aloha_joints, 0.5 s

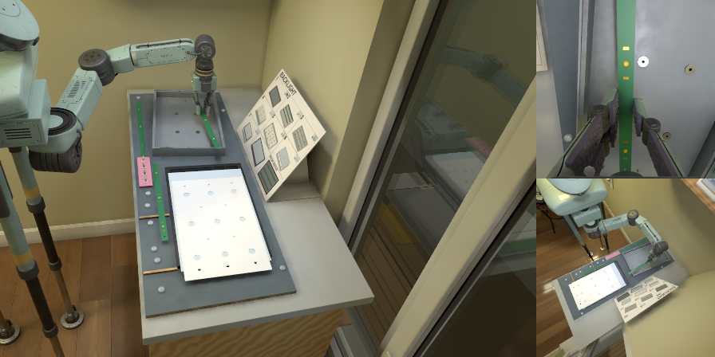R joints -75 104 80 81 -104 -102 79, 701 303 85, -1 -1 -100, -100 -3 1, 17. Torso joints 618. Base. Camera 396 -1060 913, 32 71 -63, 94 -31 13
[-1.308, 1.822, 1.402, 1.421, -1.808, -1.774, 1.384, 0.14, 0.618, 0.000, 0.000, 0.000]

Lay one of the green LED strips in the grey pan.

[-1.228, 1.797, 1.448, 1.169, -1.732, -1.768, 1.732, 0.07, 0.617, 0.000, 0.000, 0.000]
